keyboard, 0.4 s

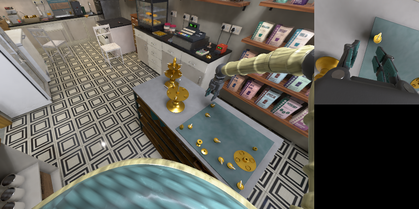R 429 652 684, 0 100 0, 57 0 -82, 46. Base. Camera 1642, 0 74 67, 100 0 0

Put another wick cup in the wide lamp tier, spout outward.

> d40 f56 s12 e10
